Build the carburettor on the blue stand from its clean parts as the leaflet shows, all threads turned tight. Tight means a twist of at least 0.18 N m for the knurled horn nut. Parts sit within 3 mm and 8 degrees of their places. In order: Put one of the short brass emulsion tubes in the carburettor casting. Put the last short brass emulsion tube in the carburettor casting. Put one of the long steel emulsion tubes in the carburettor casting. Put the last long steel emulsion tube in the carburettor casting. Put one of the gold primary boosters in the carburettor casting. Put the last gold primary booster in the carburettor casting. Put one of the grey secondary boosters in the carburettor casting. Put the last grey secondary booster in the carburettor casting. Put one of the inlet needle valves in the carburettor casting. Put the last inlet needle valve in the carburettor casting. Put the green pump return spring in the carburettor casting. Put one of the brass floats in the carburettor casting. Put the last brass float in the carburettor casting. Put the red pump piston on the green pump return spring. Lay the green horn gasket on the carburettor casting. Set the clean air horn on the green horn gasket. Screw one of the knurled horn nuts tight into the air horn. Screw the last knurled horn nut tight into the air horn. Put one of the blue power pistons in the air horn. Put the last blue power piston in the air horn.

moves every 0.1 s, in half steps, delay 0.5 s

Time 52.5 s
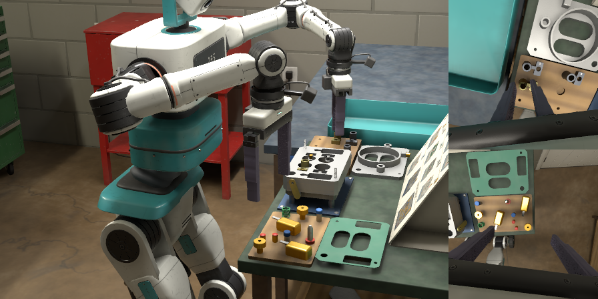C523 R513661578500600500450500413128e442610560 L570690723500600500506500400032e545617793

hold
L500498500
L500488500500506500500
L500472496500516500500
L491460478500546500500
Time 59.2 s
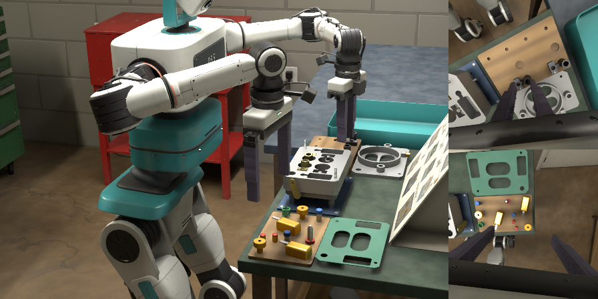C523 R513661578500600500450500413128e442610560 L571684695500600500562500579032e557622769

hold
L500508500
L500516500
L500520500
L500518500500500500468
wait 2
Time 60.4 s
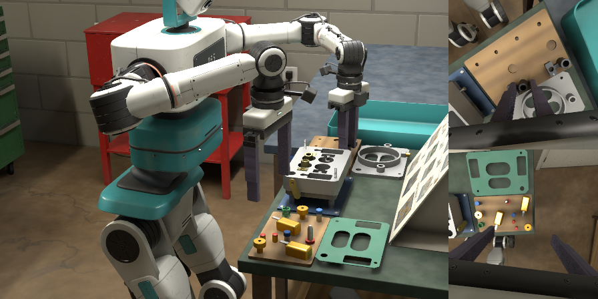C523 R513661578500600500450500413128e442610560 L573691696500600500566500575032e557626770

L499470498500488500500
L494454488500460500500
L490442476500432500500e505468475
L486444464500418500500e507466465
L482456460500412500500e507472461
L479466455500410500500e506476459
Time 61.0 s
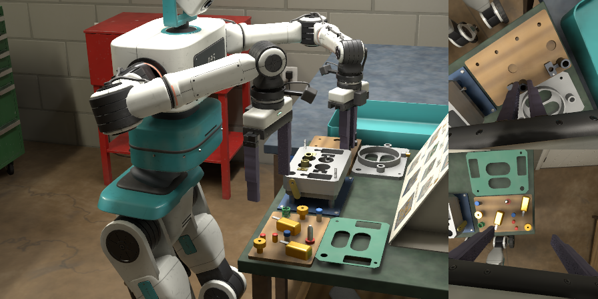C523 R513661578500600500450500413128e442610560 L573690696500600500565500576018e557625770

L478472453500412500500e506480450
L479476450500412500500e504482451
L478480448500410500500e501480450
L477482447500410500500e500480451
L477486447498412501500e498482452
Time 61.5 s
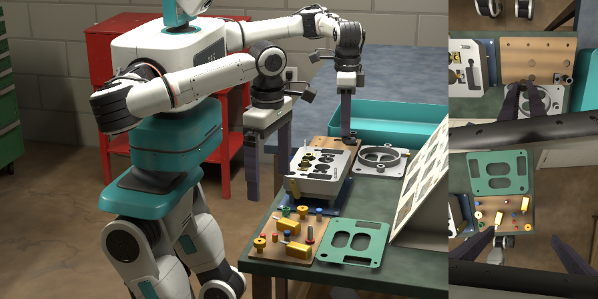C523 R513661578500600500450500413128e442610560 L569676689500600500508500600018e558618763

L478490448498412501500e496484453
L478492448500412500500e494486449
L476494449500412500500e492486450
L477498451499410498500e491486451
L480502452499410498500e490490454
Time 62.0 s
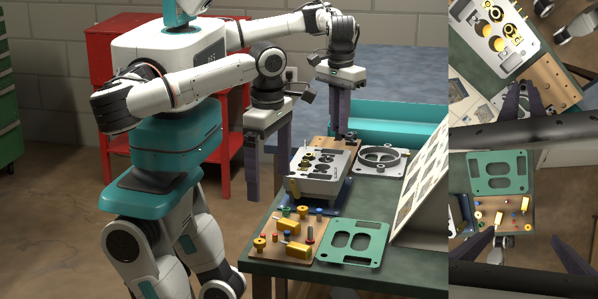C523 R513661578500600500450500413128e442610560 L563670675500600500430500572018e559612749

L482506455498412501500e490492454
L483514462498412501500e491496464
L486520469500416500500e492500471
L493522481500442500500
L497524495498472501500
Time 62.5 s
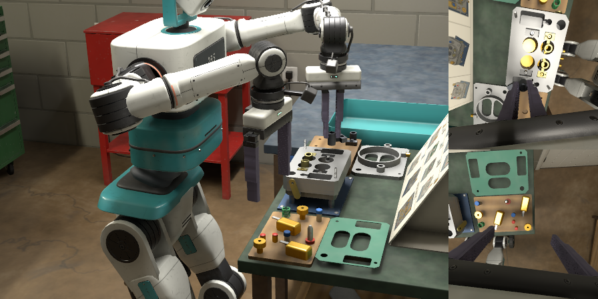C523 R513661578500600500450500413128e442610560 L556668661500600500400500495018e556608735

L498516501498490501500
hold
hold
hold
hold
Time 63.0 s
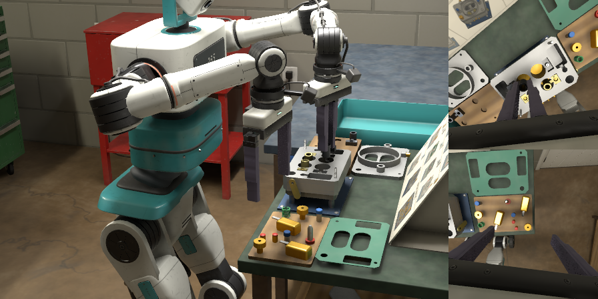C523 R513661578500600500450500413128e442610560 L552672651500600501431501428018e554607726

hold
L502502499
hold
L500504500
L500504500
L500506500
L500510500
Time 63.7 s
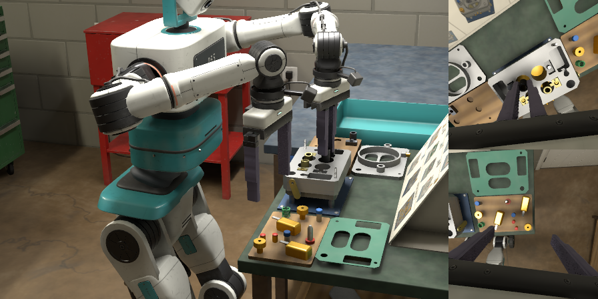C523 R513661578500600500450500413128e442610560 L552674651500600500434500425018e554609727

L500512500
L500510500
L500510500
L500508500
hold
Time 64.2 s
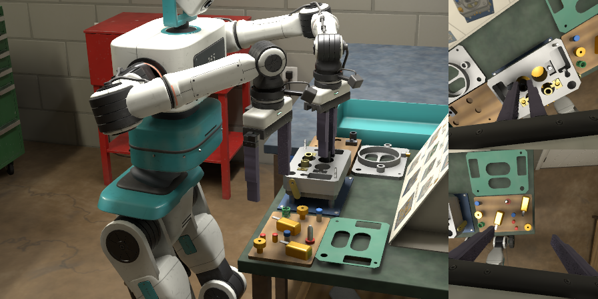C523 R513661578500600500450500413128e442610560 L552676651500600500434500425018e555609726

hold
L500502500500500500510
hold
hold
hold
hold
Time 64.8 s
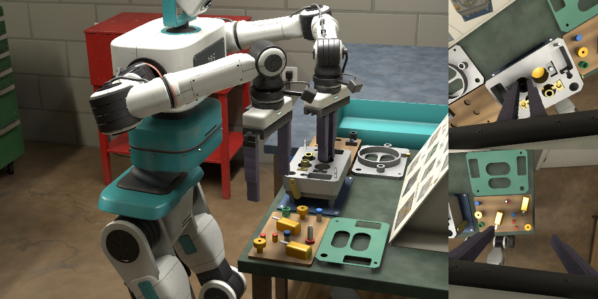C523 R513661578500600500450500413128e442610560 L552678651500600500434500425018e555611726

hold
L500494500
L500480500
L504468507500496500504
L511464526500486500500
L520468548500478500500
L529482575500472500500e511484573
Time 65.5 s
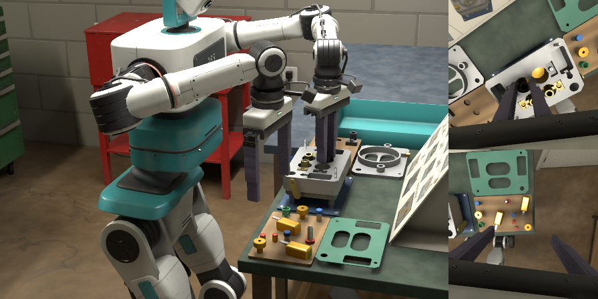C523 R513661578500600500450500413128e442610560 L552678651500600500434500425028e555611726

L537494594500470500500e510488589
L539504599500470500500
L539510599503472501500
L539516599503472501500
L538518597500472500500
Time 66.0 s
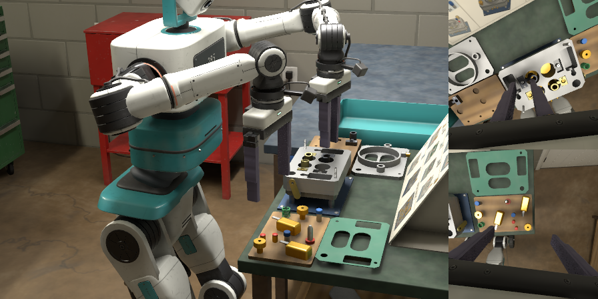C523 R513661578500600500450500413128e442610560 L555670659500600500444500417032e556607732

L538520597500474500500e484510587
L538524597503474501500
L538528595503472501500
L536534592500472500500
L534538584500472500500
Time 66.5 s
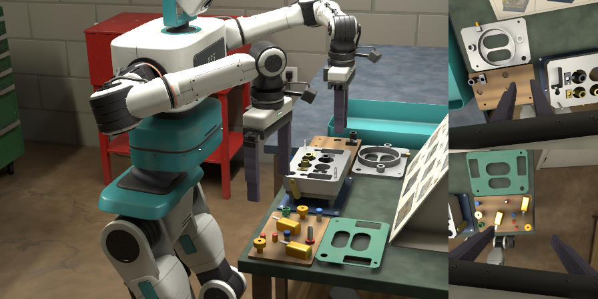C523 R513661578500600500450500413128e442610560 L567673686500600500469500405032e557608758

L527538567502474499500
L516534537502482499500
L505524513502490499500
L502512504
L500504500500500500500
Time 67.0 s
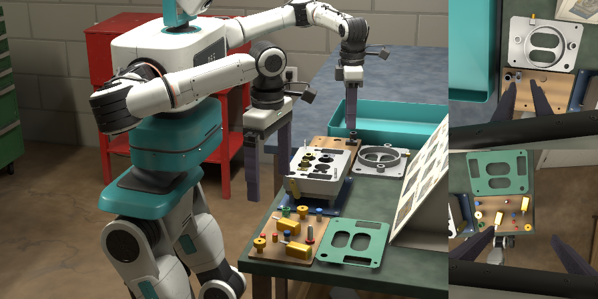C523 R513661578500600500450500413128e442610560 L578681713500600499496499400032e552613781

L500500500
hold
hold
L499508498500502500500e501494497
L499518498500504500500
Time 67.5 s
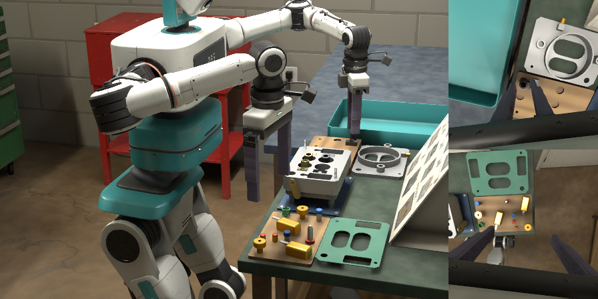C523 R513661578500600500450500413128e442610560 L581687720500600500508500400032e549617788

L500518500
L500516500
L500508500
hold
L500500500
L500500500500500500468
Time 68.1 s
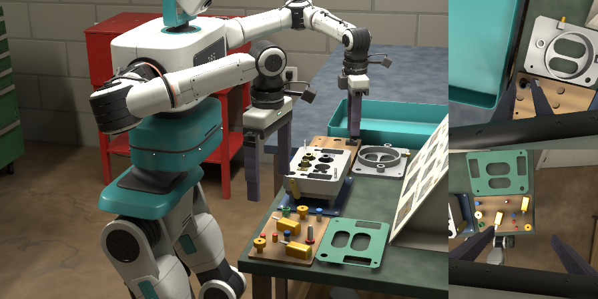C523 R513661578500600500450500413128e442610560 L581689720500600500506500400032e549617788

hold
hold
hold
hold
hold
L500494500
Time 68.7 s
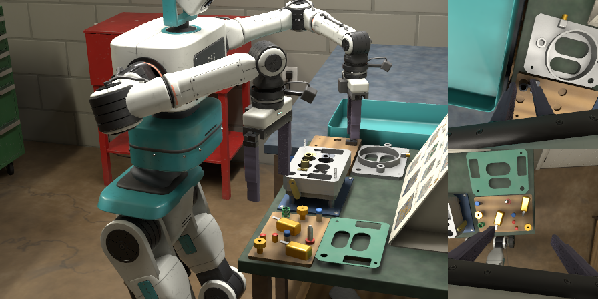C523 R513661578500600500450500413128e442610560 L581691720500600500506500400032e549618788

L500484500
L495470487
L486458464
L476454440
L471456425
L469458417e523470434
L467462414
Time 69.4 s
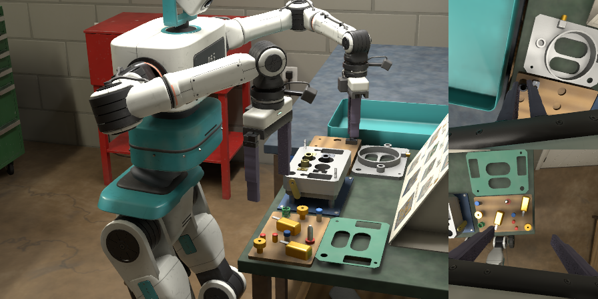C523 R513661578500600500450500413128e442610560 L581690720500600500506500400018e549617788

L466466412
L466468412
L466472412
L465474410e505476417
L465476410e499476415
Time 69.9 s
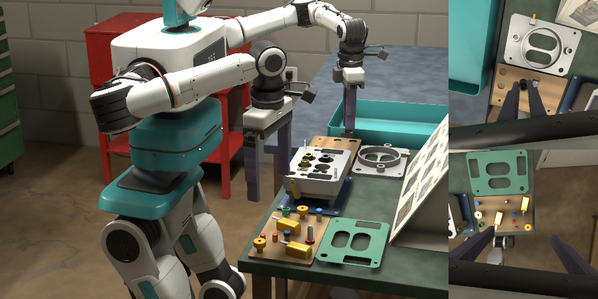C523 R513661578500600500450500413128e442610560 L574678703500600501506501400018e554611775

L465480410498498501500e495482415
L464484408
L466486407
L467496409499500498500
L466506412
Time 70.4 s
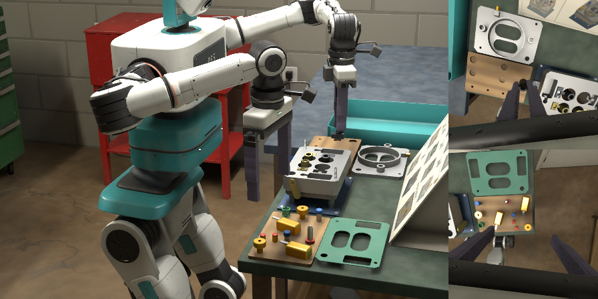C523 R513661578500600500450500413128e442610560 L564669679500600501506501400018e557605753

L471520425
L481534449
L490538471
L496530488e499508494
L500520500
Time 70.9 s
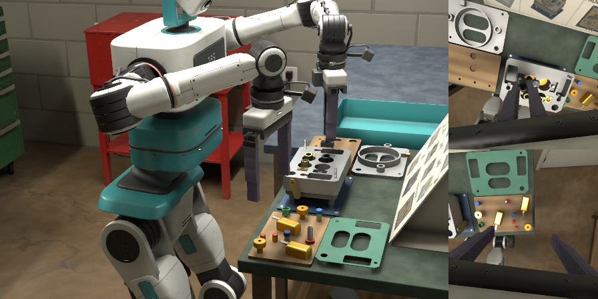C523 R513661578500600500450500413128e442610560 L554665653499600501507501400018e553602728

L500508500
hold
L500500500
hold
hold
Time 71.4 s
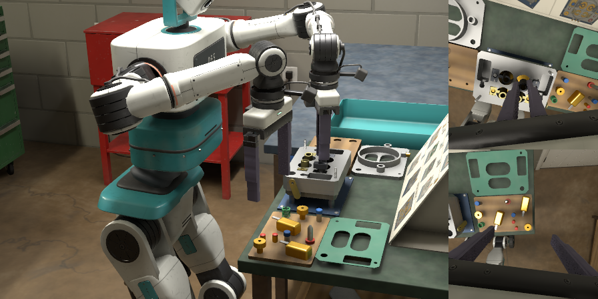C523 R513661578500600500450500413128e442610560 L549673641500600501507501400018e550606716

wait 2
L501502502
L501504502
L500508500
L500510500
L500514500
L500500500
hold
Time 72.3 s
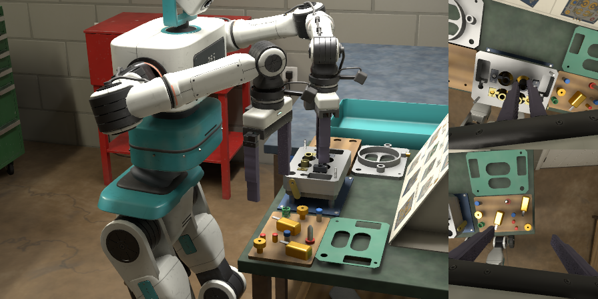C523 R513661578500600500450500413128e442610560 L549675641500600500507500400018e550607716

hold
hold
hold
hold
L500498500
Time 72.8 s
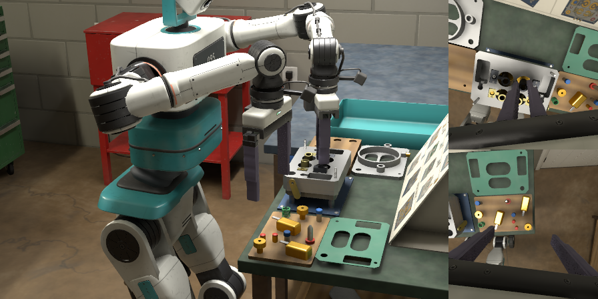C523 R513661578500600500450500413128e442610560 L549675641500600500507500400018e550607716

L500496500
hold
hold
hold
hold
hold
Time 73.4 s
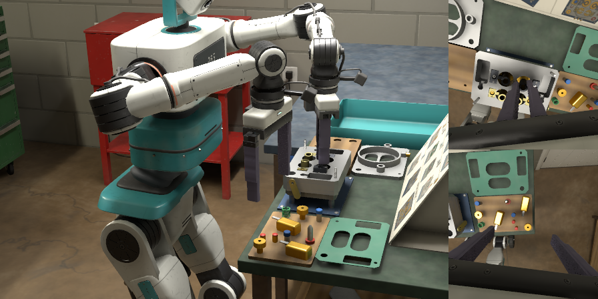C523 R513661578500600500450500413128e442610560 L549675641500600500507500400018e550607716

hold
L499498498500502500500
L499502498
L500506500
L500510500
L500512500
L498512501
L500512500
L500508500
hold
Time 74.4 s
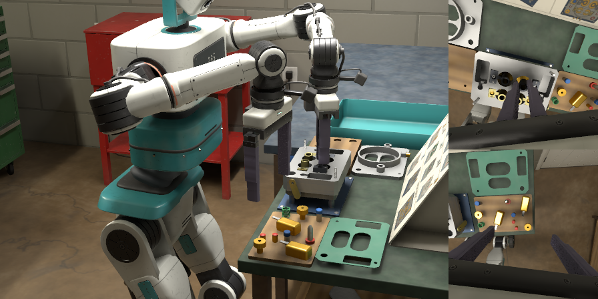C523 R513661578500600500450500413128e442610560 L549675641500600500506500400018e550607716

hold
L500500500500500500510
hold
hold
hold
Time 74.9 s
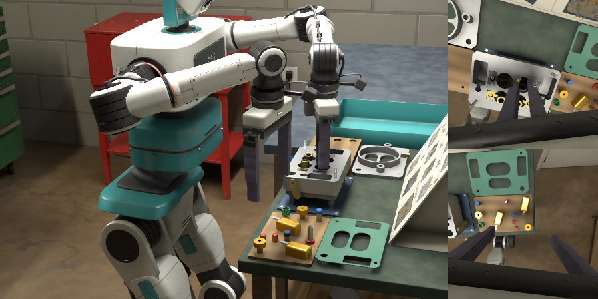C523 R513661578500600500450500413128e442610560 L549678641500600500506500400018e550609716

R501504502500498500460 L500496500
R501514506500496500460 L500482500
R504528512500492500460 L501466502
R506550517500488500460 L502454504
R508570525500486500460 L507452514500498500540
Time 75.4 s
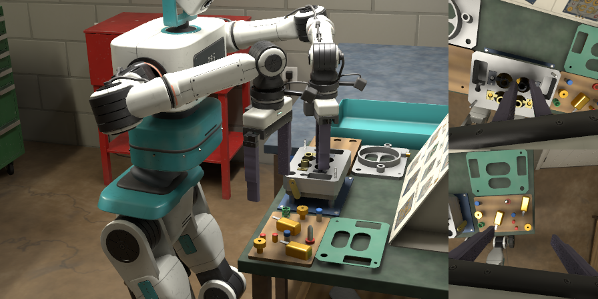C523 R513661578500600500450500413128e442610560 L549678641500600500506500400028e550609716

R509580527500484500460 L521464541500494500540
R508580525500486500460 L533476569500492500540e520482566
R507572519500488500470 L541484585500494500540e522486583
R504560512499490498500 L542492591501494502540e520496588
R501542506 L543496593501494502540e515500587
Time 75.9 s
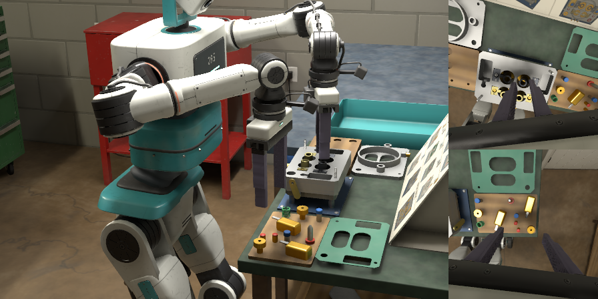C523 R514670581500600500457500410086e443612560 L549670642500600500506500400028e550606716

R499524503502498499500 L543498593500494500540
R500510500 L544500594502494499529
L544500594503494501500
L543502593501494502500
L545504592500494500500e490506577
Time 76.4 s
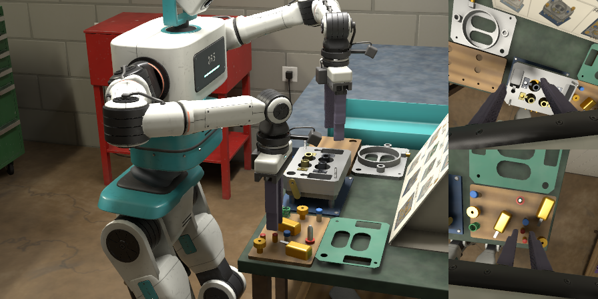C523 R516690587500600499467499405024e446616560 L559665662500600499512500401088e555602735

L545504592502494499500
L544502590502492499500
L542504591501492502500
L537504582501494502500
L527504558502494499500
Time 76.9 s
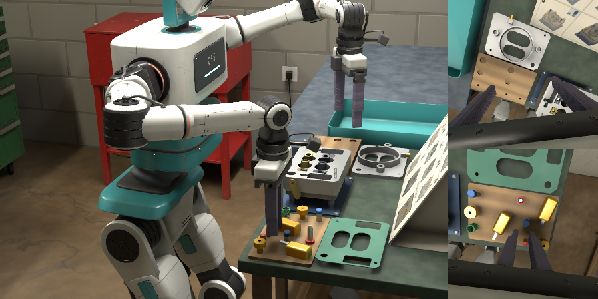C523 R516692587500600500468500405024e446618559 L572665688500600499518499402128e556605760

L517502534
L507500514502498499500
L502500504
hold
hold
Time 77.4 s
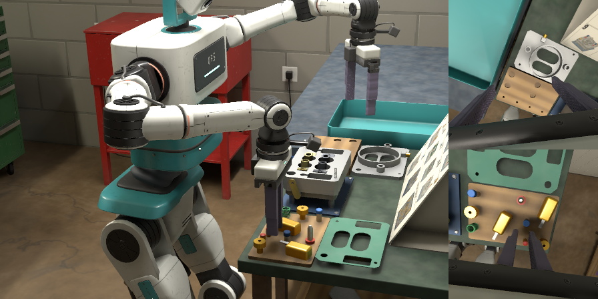C523 R516692587500600500468500405024e446617559 L583666712499600499524499403128e552608778

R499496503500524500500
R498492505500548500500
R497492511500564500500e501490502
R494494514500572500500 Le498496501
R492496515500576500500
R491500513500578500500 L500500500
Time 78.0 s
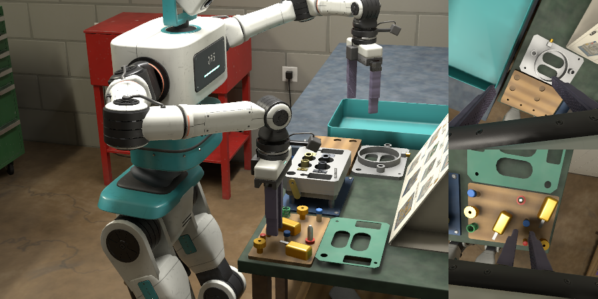C523 R516692587500600500468500405024e446617559 L585666715500600500526500403128e551609781

R493502513500578500500
R494504514500576500500
R495508512500566500500
R496510506502554499500
R497506504502532499500
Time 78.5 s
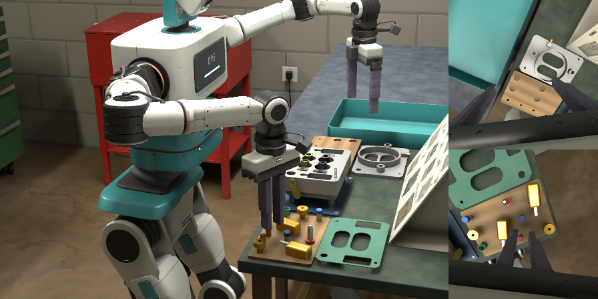C523 R515690590500600500420500440024e446616560 L585666715500600500526500403128e551608781

hold
hold
hold
hold
R500508500
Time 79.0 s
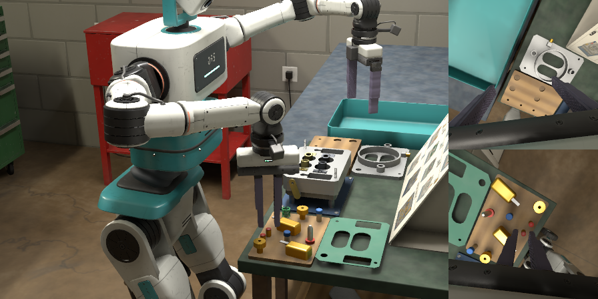C523 R513691593500600500400500502024e446617560 L585666715500600500526500403128e551609781

R501514502
R501516502
R502514499
hold
R500502500
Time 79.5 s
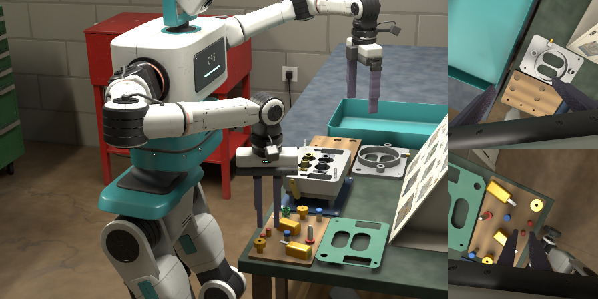C523 R513692593500600500400500507024e446617559 L585666715500600500526500403128e551609781

R500500500500500500476
hold
hold
hold
hold
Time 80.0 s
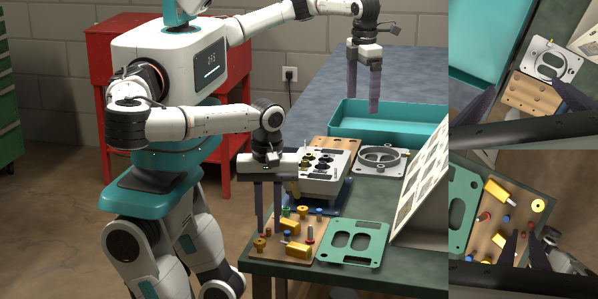C523 R513695593500600500400500507024e447618559 L585666715500600500526500403128e551609781

hold
R500496500
R501482502
R501464506e504484503
R509440522e517468507
R518422540
R527422558
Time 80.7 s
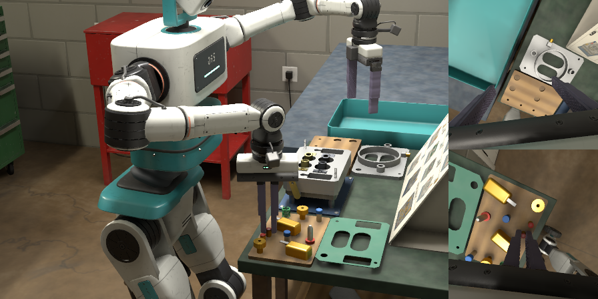C523 R513695593500600500400500507011e447618559 L585666715500600500526500403128e551609781

R533432573
R538444584
R541454589
R543464593e581460548
R544470594
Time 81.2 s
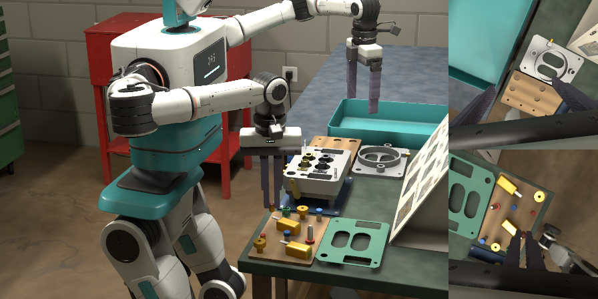C523 R516680600501600500400501507011e450612561 L585666715500600500526500403128e551609781

R545478596
R543484597
R544492599
R546498598e567482578
R546508598
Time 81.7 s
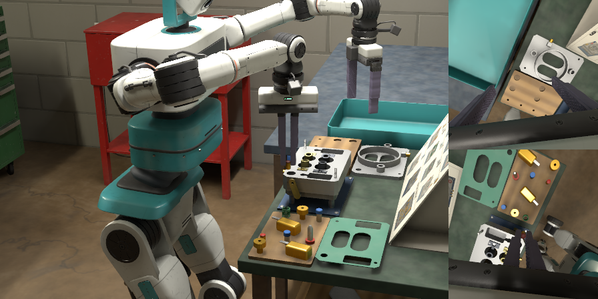C523 R528666624500600499400500507011e471601570 L585666715500600500526500403128e551609781

R544518594
R537534580
R529544561
R517542534
R506532512
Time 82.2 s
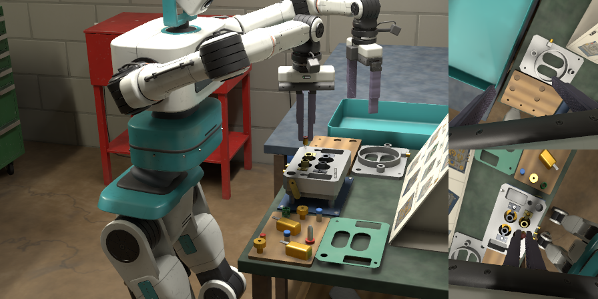C523 R540664651500600499400500507011e493595590 L585666715500600500526500403128e551609781

R502516499
hold
R500500500
hold
hold
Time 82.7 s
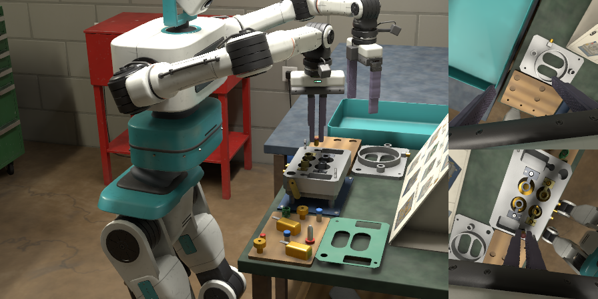C523 R548673668500600500400500507011e505599606 L585666715500600500526500403128e551609781

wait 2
R499502498
R499504498
hold
R500506500
R500510500
R500510500
